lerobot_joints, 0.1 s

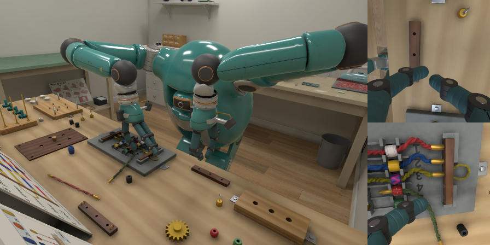R joints 122 45 -80 110 97 -77 1, 430 24 50, 0 14 -99, 1 99 14, 85, tips 0 -10 144, 12 82 143, -12 103 128. L joints 150 90 -114 131 -69 77 62, 381 243 93, -7 0 -100, 100 0 -7, 48, tips 0 9 145, 12 -9 146, -12 -103 128. Torso joints 357. Base. Camera 851 517 434, -73 -54 -42, -60 80 4
{"right_j1.pos": 121.7, "right_j2.pos": 45.1, "right_j3.pos": -79.8, "right_j4.pos": 109.7, "right_j5.pos": 97.0, "right_j6.pos": -77.1, "right_j7.pos": 1.4, "right_grip.pos": 68, "right_thumb_x.pos": 0.0, "right_thumb_y.pos": -9.5, "right_thumb_z.pos": 143.6, "right_index_x.pos": 11.5, "right_index_y.pos": 82.0, "right_index_z.pos": 142.9, "right_middle_x.pos": -11.5, "right_middle_y.pos": 103.5, "right_middle_z.pos": 128.4, "left_j1.pos": 149.7, "left_j2.pos": 90.2, "left_j3.pos": -114.3, "left_j4.pos": 130.8, "left_j5.pos": -68.6, "left_j6.pos": 77.1, "left_j7.pos": 62.0, "left_grip.pos": 38, "left_thumb_x.pos": 0.0, "left_thumb_y.pos": 9.2, "left_thumb_z.pos": 145.2, "left_index_x.pos": 11.5, "left_index_y.pos": -8.5, "left_index_z.pos": 146.3, "left_middle_x.pos": -11.5, "left_middle_y.pos": -103.4, "left_middle_z.pos": 128.0, "t1.pos": 356.7, "forward.pos": 0.0, "left.pos": 0.0, "turn_left.pos": 0.0}

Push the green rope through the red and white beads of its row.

{"right_j1.pos": 121.0, "right_j2.pos": 44.5, "right_j3.pos": -80.2, "right_j4.pos": 109.2, "right_j5.pos": 95.9, "right_j6.pos": -76.4, "right_j7.pos": 1.3, "right_grip.pos": 68, "right_thumb_x.pos": 0.0, "right_thumb_y.pos": -10.1, "right_thumb_z.pos": 144.5, "right_index_x.pos": 11.5, "right_index_y.pos": 81.9, "right_index_z.pos": 142.8, "right_middle_x.pos": -11.5, "right_middle_y.pos": 103.5, "right_middle_z.pos": 128.6, "left_j1.pos": 149.7, "left_j2.pos": 90.2, "left_j3.pos": -114.3, "left_j4.pos": 130.8, "left_j5.pos": -68.6, "left_j6.pos": 77.1, "left_j7.pos": 62.1, "left_grip.pos": 38, "left_thumb_x.pos": 0.0, "left_thumb_y.pos": 9.1, "left_thumb_z.pos": 145.2, "left_index_x.pos": 11.5, "left_index_y.pos": -8.4, "left_index_z.pos": 146.3, "left_middle_x.pos": -11.5, "left_middle_y.pos": -103.5, "left_middle_z.pos": 127.9, "t1.pos": 356.7, "forward.pos": 0.0, "left.pos": 0.0, "turn_left.pos": 0.0}
